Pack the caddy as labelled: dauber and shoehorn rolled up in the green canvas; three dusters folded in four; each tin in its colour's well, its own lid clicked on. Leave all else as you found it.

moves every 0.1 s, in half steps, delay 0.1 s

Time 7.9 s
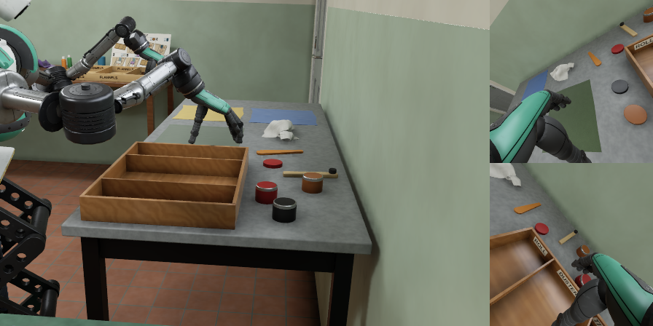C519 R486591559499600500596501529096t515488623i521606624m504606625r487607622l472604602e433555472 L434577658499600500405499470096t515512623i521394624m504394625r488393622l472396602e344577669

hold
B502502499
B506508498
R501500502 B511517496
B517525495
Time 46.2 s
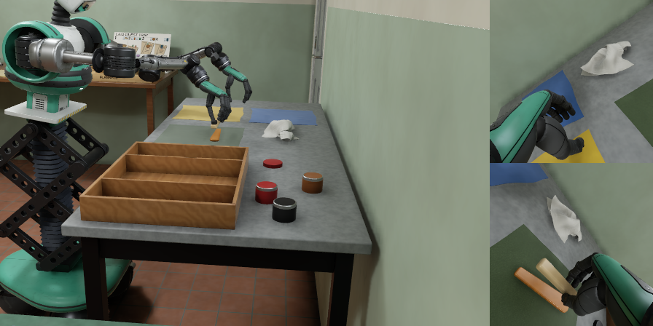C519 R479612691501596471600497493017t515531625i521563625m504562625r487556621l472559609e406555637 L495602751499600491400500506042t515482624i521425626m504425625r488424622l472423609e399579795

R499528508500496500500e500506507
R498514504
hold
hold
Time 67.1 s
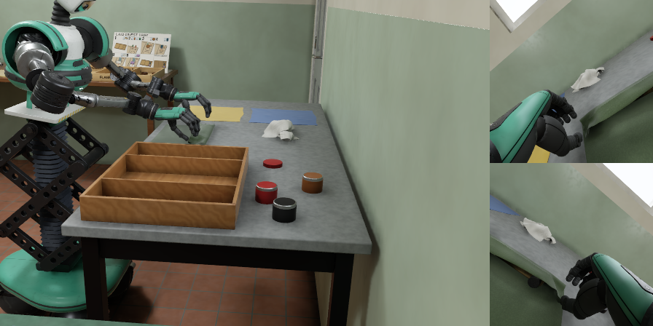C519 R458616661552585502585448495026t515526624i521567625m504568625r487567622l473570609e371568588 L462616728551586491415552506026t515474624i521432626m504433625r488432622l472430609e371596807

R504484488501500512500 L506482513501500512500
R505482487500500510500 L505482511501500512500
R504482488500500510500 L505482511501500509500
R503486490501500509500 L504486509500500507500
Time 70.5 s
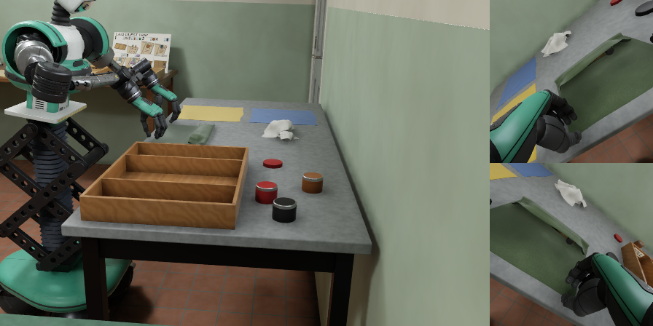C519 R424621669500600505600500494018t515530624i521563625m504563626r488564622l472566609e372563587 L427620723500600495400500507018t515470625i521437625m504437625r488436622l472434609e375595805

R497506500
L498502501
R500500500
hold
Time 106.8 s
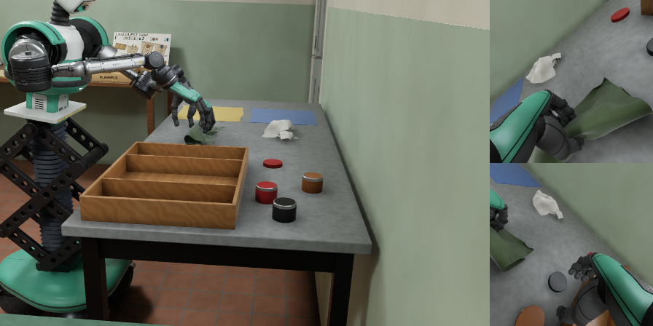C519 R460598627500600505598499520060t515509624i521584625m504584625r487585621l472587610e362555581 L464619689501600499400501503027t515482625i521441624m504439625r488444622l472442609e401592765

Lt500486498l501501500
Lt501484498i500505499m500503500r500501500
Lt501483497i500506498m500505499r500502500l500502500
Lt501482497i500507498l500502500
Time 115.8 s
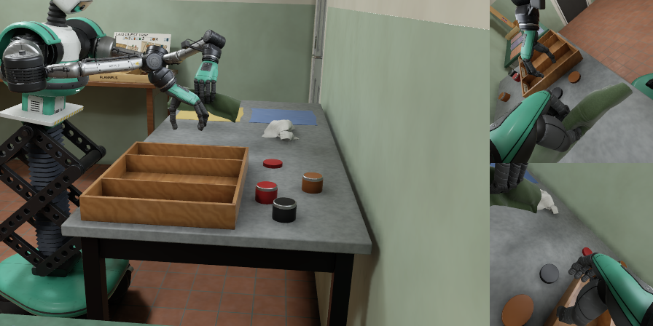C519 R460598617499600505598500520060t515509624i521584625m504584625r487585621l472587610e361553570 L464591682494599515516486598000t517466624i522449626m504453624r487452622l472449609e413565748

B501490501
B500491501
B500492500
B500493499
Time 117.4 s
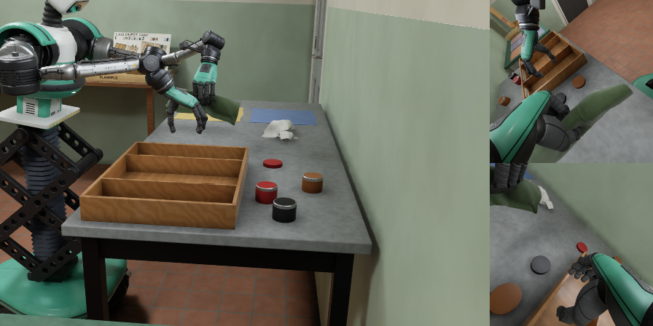C519 R460598608499600505598500520060t515509624i521584625m504584625r487585621l472587610e361553561 L464591672494599515516486598000t517466624i522450626m504453624r487453622l472449609e413565739

B500490500
B500490501
B501490500
B501490500
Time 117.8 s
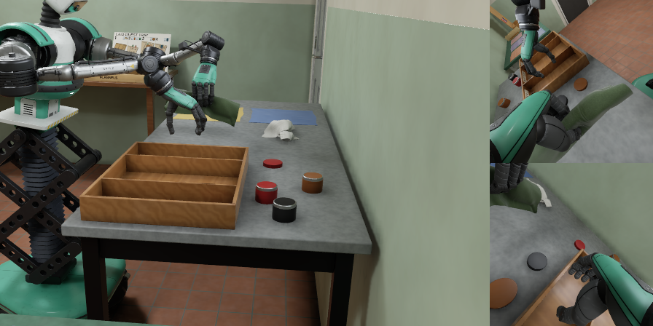C519 R460598604499600505598500520060t515509624i521584625m504584625r487585621l472587610e361553557 L463591669494599515516486598000t517466624i522450626m504453624r487453622l472449609e412565735

B500490500
B500490500
B500490500
B500491500
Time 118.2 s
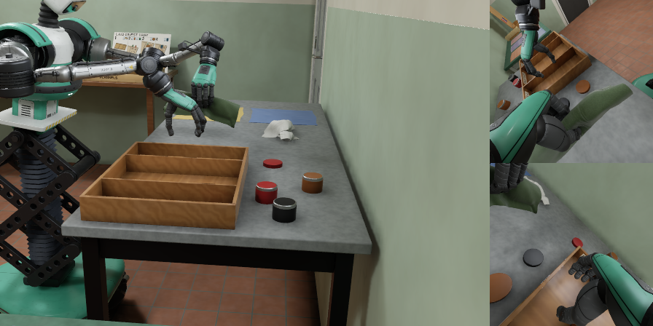C519 R460598600499600505598500520060t515509624i521584625m504584625r487585621l472587610e361553552 L463591664494599515516486598000t517466624i522450626m504453624r487453622l472449609e412565730

B500492500
B501493500
B501494500
B500495500
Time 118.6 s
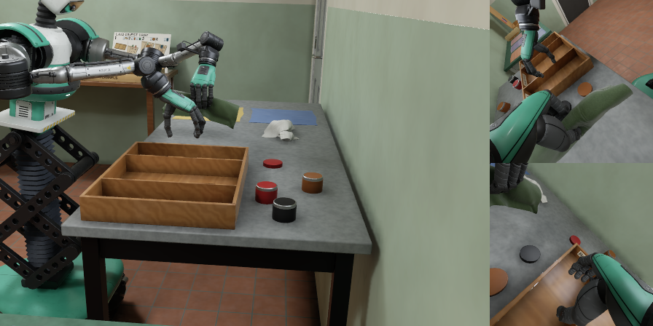C519 R460598596499600505598499520060t515509624i521584625m504584625r487585621l472587610e361553549 L463591661494599515516486598000t517466624i522450626m504453624r487453622l472449609e412565727

B500496500
hold
hold
B500499500
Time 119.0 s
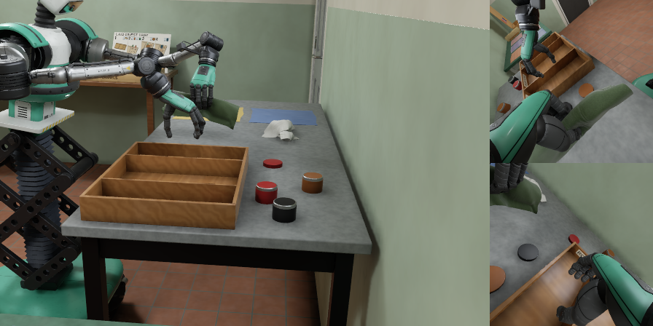C519 R460598595499600505598499520060t515509624i521584625m504584625r487585621l472587610e361553548 L463591659494599515516486598000t517466624i522450626m504453624r487453622l472449609e412565726

B500497500
B500496500
B500495500
B500494500
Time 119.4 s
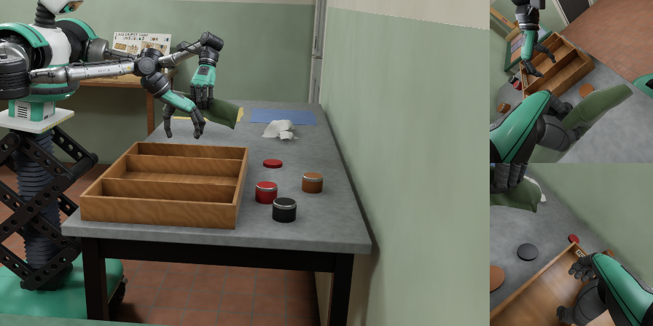C519 R460598594499600505598500520060t515509624i521584625m504584625r487585621l472587610e361553547 L463591658494599515516486598000t517466624i522450626m504453624r487453622l472449609e412565725

B500492501
B500491501
B500491500
B501490499
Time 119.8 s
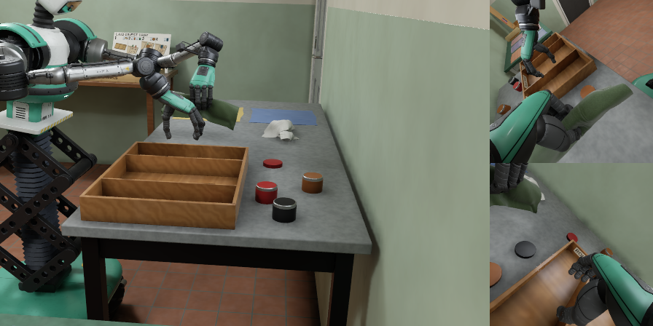C519 R460598590499600505598500520060t515509624i521584625m504584625r487585621l472587610e361553543 L463591655494599515516486598000t517466624i522450626m504453624r487453622l472449609e412565721

B501490500
B500489501
B500489500
B500490500
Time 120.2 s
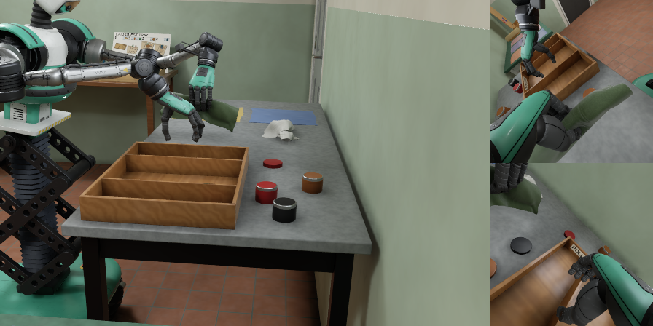C519 R460598586499600505598500520060t515509624i521584625m504584625r487585621l472587610e361553539 L463591651494599515516486598000t517466624i522450626m504453624r487453622l472449609e412565717

B500491500
B500491500
B501491500
B501492500
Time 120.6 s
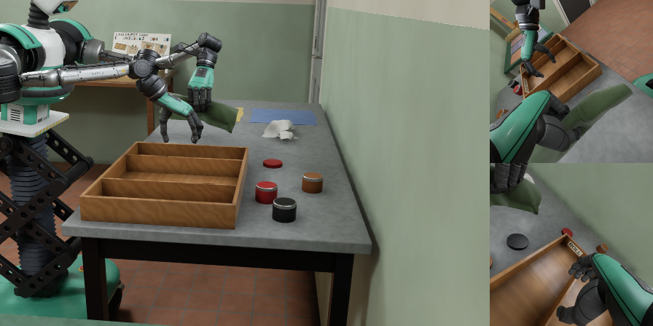C519 R459598582499600505598499520060t515509624i521584625m504584625r487585621l472587610e361553535 L463591646494599515516486598000t517466624i522450626m504453624r487453622l472449609e412565713

B500493500
B500495500
B500496500
hold
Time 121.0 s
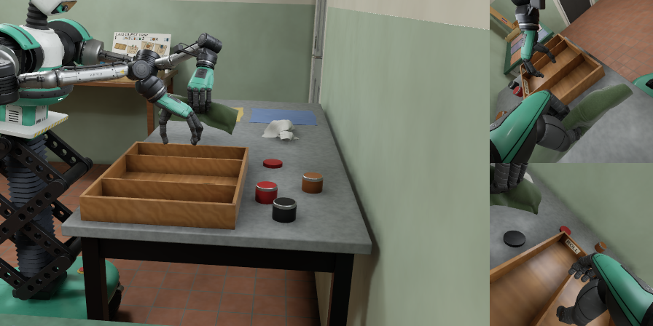C519 R459598579499600505598499520060t515509624i521584625m504584625r487585621l472587610e361553532 L463591644494599515516486598000t517466624i522450626m504453624r487453622l472449609e412565710

hold
B500499500
B500498500
B500497500
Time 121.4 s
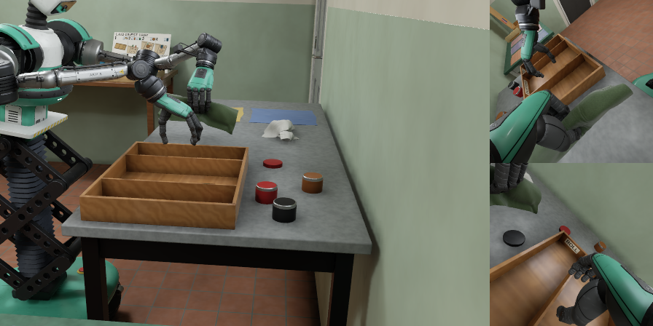C519 R459598579499600505598500520060t515509624i521584625m504584625r487585621l472587610e361553532 L463591643494599515516486598000t517466624i522450626m504453624r487453622l472449609e411565710

B500495500
B500494500
B501493500
B501492500
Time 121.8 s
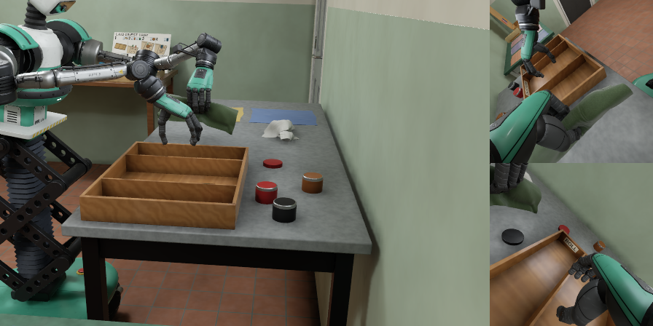C519 R459598577499600505598500520060t515509624i521584625m504584625r487585621l472587610e361553529 L463591641494599515516486598000t517466624i522450626m504453624r487453622l472449609e411565707

B500491500
B500490500
B500490500
B500490501
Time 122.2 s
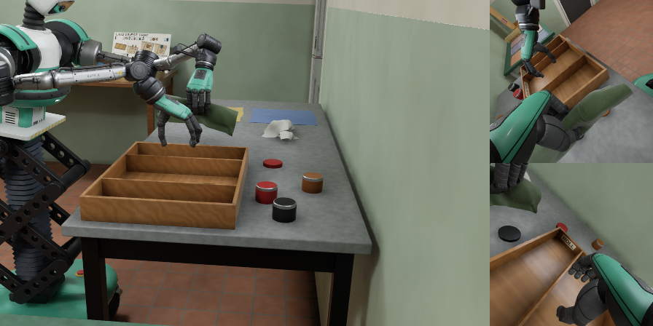C519 R459598573499600505598500520060t515509624i521584625m504584625r487585621l472587610e360553525 L462591637494599515516486598000t517466624i522450626m504453624r487453622l472449609e411565703

B500490500
B501489500
B501489500
B500490500
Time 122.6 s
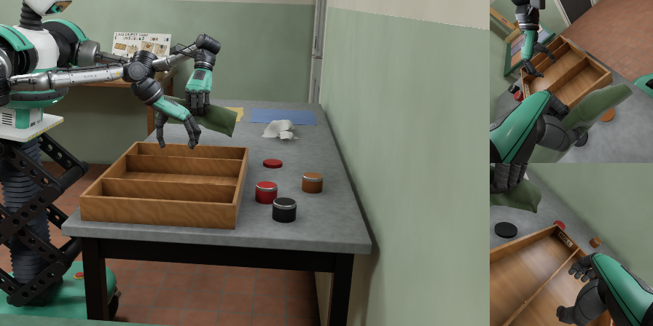C519 R459598568499600505598499520060t515509624i521584625m504584625r487585621l472587610e361553521 L462591633494599515516486598000t517466624i522450626m504453624r487453622l472449609e411565699

B500491500
B500492500
B500492500
B500493500
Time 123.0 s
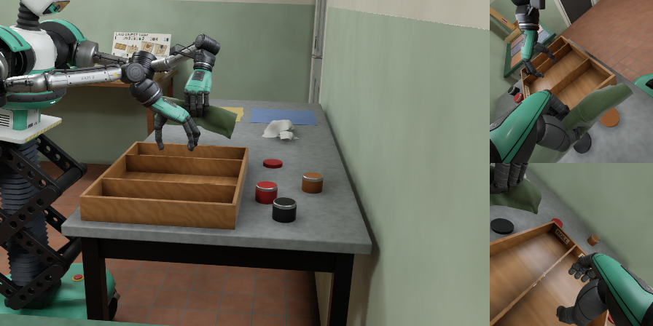C519 R459598564499600505598499520060t515509624i521584625m504584625r487585621l472587610e360553517 L462591629494599515516486598000t517466624i522450626m504453624r487453622l472449609e411565695

B501495500
B501496500
hold
hold
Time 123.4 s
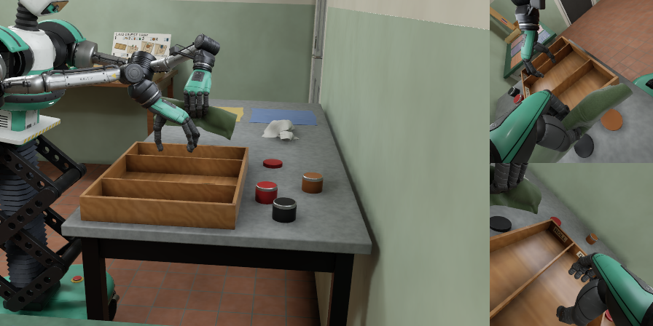C519 R459598562499600505598500520060t515509624i521584625m504584625r487585621l472587610e360553515 L462591627494599515516486598000t517466624i522450626m504453624r487453622l472449609e411565693

B500499500
hold
B500497500
B500495500
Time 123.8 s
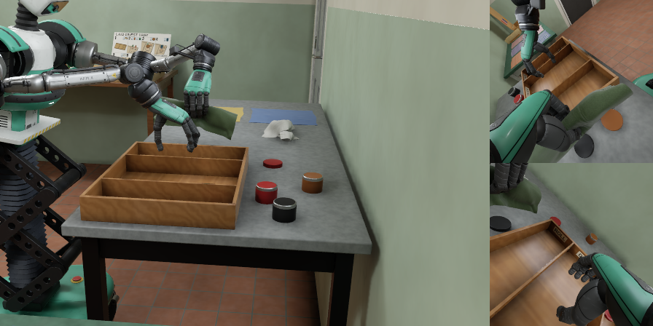C519 R459598562499600505598500520060t515509624i521584625m504584625r487585621l472587610e360553515 L462591626494599515516486598000t517466624i522450626m504453624r487453622l472449609e411565693

B500494500
B500493500
B500492500
B500491501
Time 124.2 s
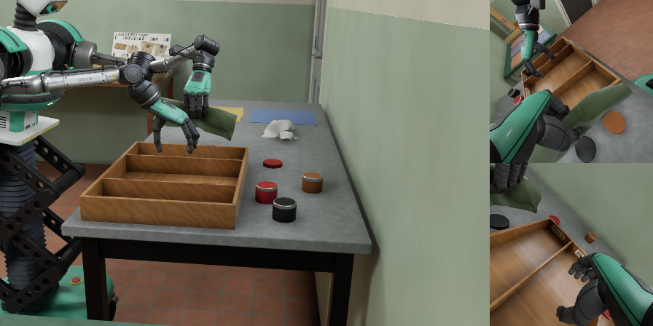C519 R459598559499600505598500520060t515509624i521584625m504584625r487585621l472587610e360553512 L462591623494599515516486598000t517466624i522450626m504453624r487453622l472449609e411565690

B500491500
B500490500
B501489500
B501489500
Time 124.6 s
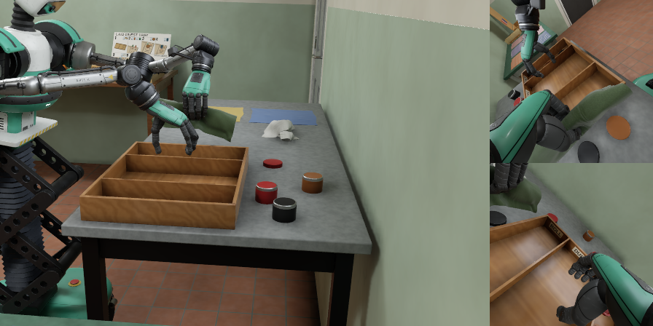C519 R459598555499600505598500520060t515509624i521584625m504584625r487585621l472587610e360553507 L462591620494599515516486598000t517466624i522450626m504453624r487453622l472449609e411565686

B500490500
B500490500
B500490500
B500491500
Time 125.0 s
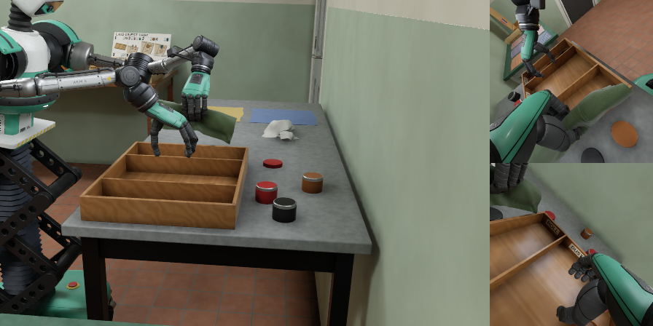C519 R459598551499600505598500520060t515509624i521584625m504584625r487585621l472587610e360553503 L462591615494599515516486598000t517466624i522450626m504453624r487453622l472449609e411565681

B500492500
B501492500
B501493500
B500494501
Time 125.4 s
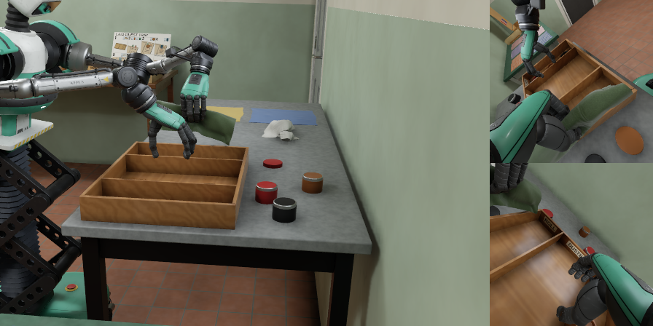C519 R458598547499600505598499520060t515509624i521584625m504584625r487585621l472587610e360553500 L462591612494599515516486598000t517466624i522450626m504453624r487453622l472449609e411565678

B500496500
B500497500
hold
hold
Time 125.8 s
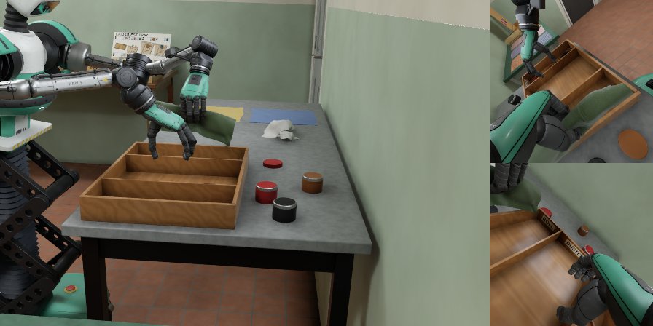C519 R458598545499600505598499520060t515509624i521584625m504584625r487585621l472587610e360553498 L462591610494599515516486598000t517466624i522450626m504453624r487453622l472449609e410565676

B500498500
B500496500
B500494500
B500493500
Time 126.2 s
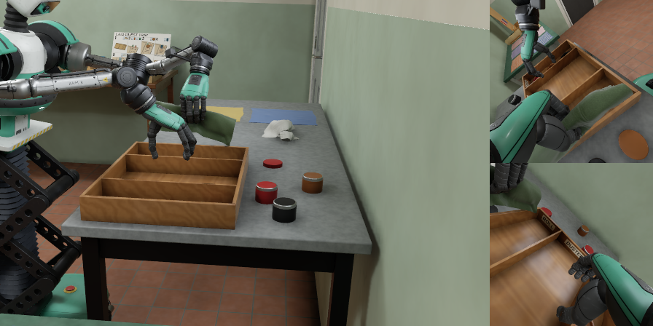C519 R458598544499600505598500520060t515509624i521584625m504584625r487585621l472587610e360553497 L462591609494599515516486598000t517466624i522450626m504453624r487453622l472449609e410565675

B500491500
B501491500
B501490500
B500490500
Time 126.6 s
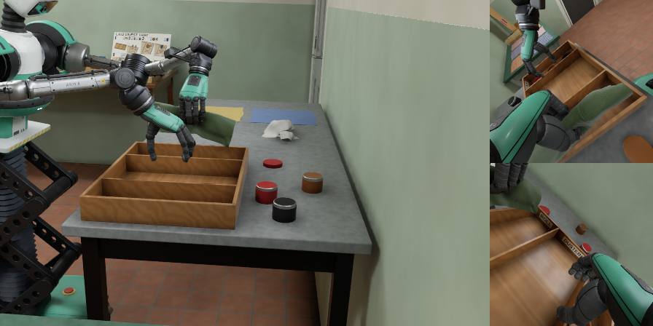C519 R458598541499600505598499520060t515509624i521584625m504584625r487585621l472587610e360553493 L462591605494599515516486598000t517466624i522450626m504453624r487453622l472449609e410565671

B500490500
B500491500
B500491500
B500493500
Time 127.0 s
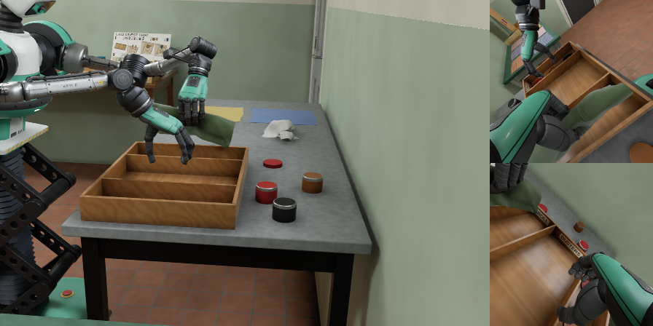C519 R458598536499600505598499520060t515509624i521584625m504584625r487585621l472587610e360553489 L461591601494599515516486598000t517466624i522450626m504453624r487453622l472449609e410565667

B501494500
hold
B500498501
hold
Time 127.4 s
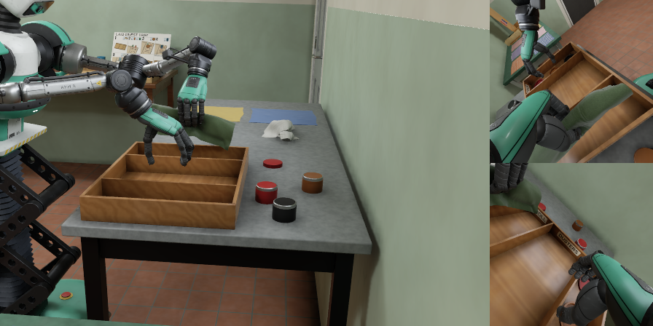C519 R458598534499600505598500520060t515509624i521584625m504584625r487585621l472587610e360553487 L462591599494599515516486598000t517466624i522450626m504453624r487453622l472449609e410565665

hold
hold
hold
hold
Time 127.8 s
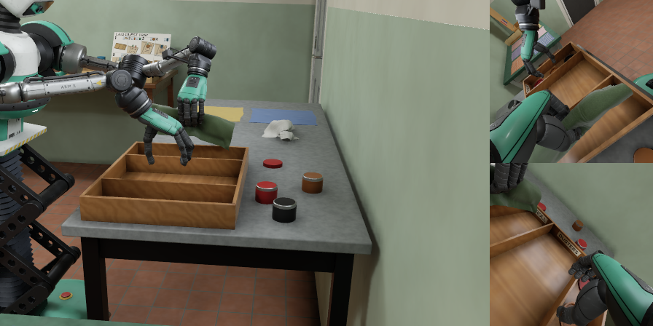C519 R458598535499600505598499520060t515509624i521584625m504584625r487585621l472587610e360553487 L461591599494599515516486598000t517466624i522450626m504453624r487453622l472449609e410565666

hold
L498504501502500499500
L497512502504502499500
L495522503506504498500
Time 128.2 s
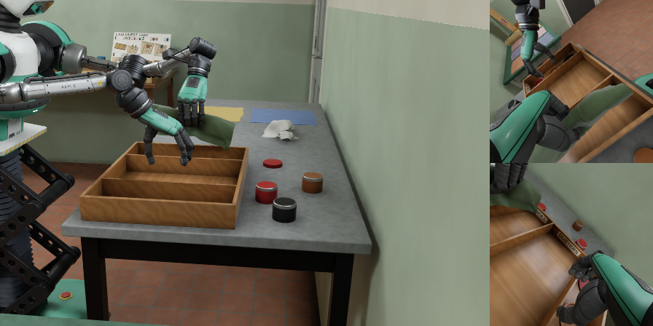C519 R458598535499600505598499520060t515509624i521584625m504584625r487585621l472587610e360553487 L461592600495599516516485597000t517466624i522450626m504453624r487453622l472449609e410565666

L495528503508504497500
L495530503508504497500
L495530503509504499500
L497530502509504499500
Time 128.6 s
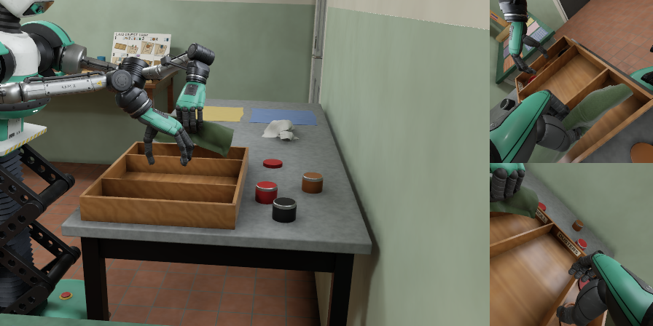C519 R458598535499600505598500520060t515509624i521584625m504584625r487585621l472587610e360553487 L461597600497598521518480596000t517466624i522450626m504453624r487453622l472449609e409568665

L496530501506502498500
L498530501
L498530501
L498524501
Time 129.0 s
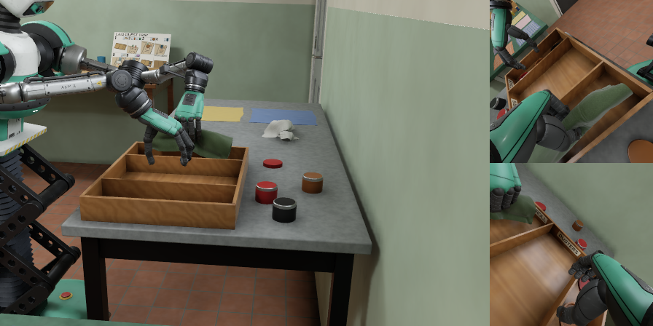C519 R458598535499600505598500520060t515509624i521584625m504584625r487585621l472587610e360553487 L460605601498597525519476595000t517466624i522450626m504453624r487453622l472449609e409570666

L498516501
L500508500
L500502500
hold
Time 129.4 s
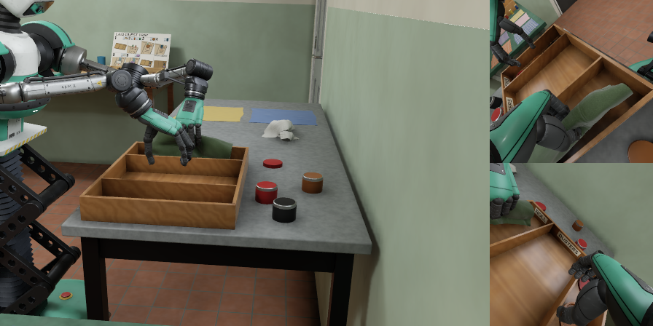C519 R458598535499600505598500520060t515509624i521584625m504584625r487585621l472587610e360553487 L460607601498597525520476595000t517466624i522450626m504453624r487453622l472449609e408571666

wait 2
L498502501502500499500
L500506503
L500510503503500500500
L498512501504500499500
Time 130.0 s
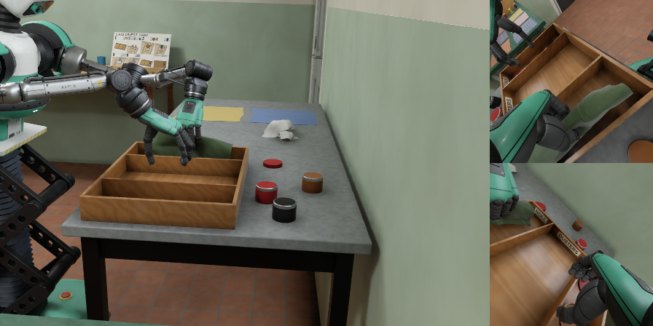C519 R458598535499600505598500520060t515509624i521584625m504584625r487585621l472587610e360553487 L460608601498597526519475595000t517466624i522450626m504453624r487453622l472449609e408572666

L499514498
L499514498502500499500
L499512498
L499510496
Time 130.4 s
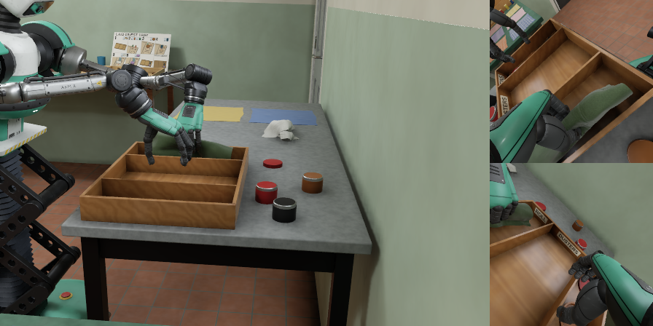C519 R458598534499600505598500520060t515509624i521584625m504584625r487585621l472587610e360553487 L460612601499596528519473594000t517466624i522450626m504453624r487453622l472449609e408573665

L499510491
L499510488498500501500
L497506490
L500504493
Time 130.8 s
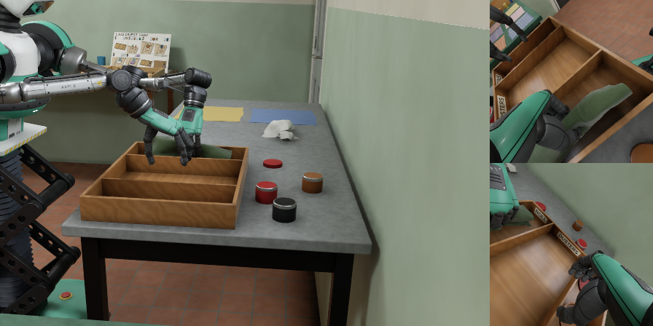C519 R458598535499600505598500520060t515509624i521584625m504584625r487585621l472587610e360553487 L460614599498596527519474594000t517466624i522450626m504453624r487453622l472449609e408573664

hold
hold
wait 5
L499498498
L498500497497502500500
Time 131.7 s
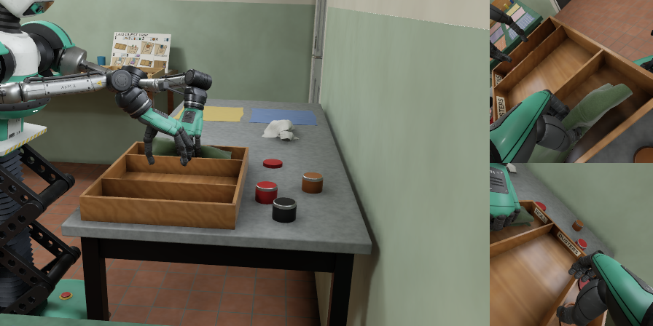C519 R458598535499600505598500520060t515509624i521584625m504584625r487585621l472587610e360553487 L460614599498596527519474595000t517466624i522450626m504453624r487453622l472449609e408573663

L498502494494502502500
L499504496494500502500
L499502496493500500500
L499502496493500500500
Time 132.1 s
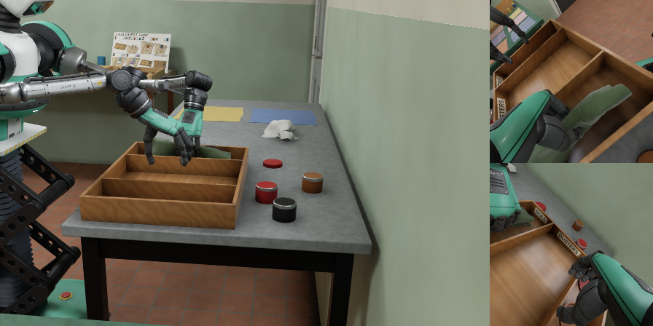C519 R458598535499600505598500520060t515509624i521584625m504584625r487585621l472587610e360553487 L460615598498597524520477595000t517466624i522450626m504453624r487453622l472449609e407575664

L499504496494500502500
L499506496494500502500
L499508496493500500500
L499508498494500502500m501502499
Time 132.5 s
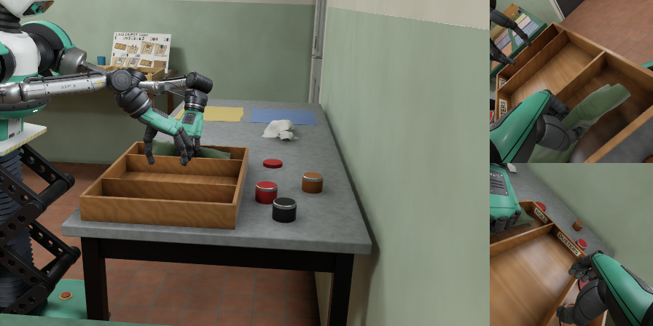C519 R458598535499600505598499520060t515509624i521584625m504584625r487585621l472587610e360553487 L460616596497598519520482596000t517466624i522450626m504453624r487453622l472449609e407576664

L500498500500500500500
L500496500500500500500
hold
hold
